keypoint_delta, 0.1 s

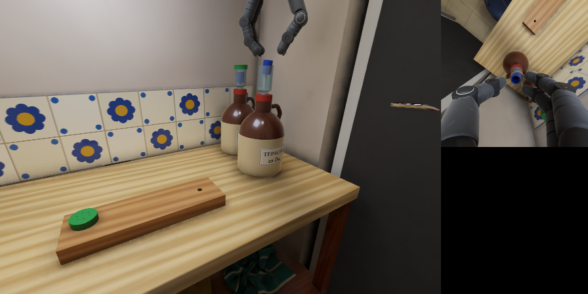R 118 -50 527, 0 100 0, -91 0 41, 33, tips 0 -28 177, 15 30 179, -15 26 178. Base. Head 23 21. Camera 278, 0 36 93, 100 0 0

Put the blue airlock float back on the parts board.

R500499501496500501504501498t500500500i500497499m500499500 B500500500 E500500
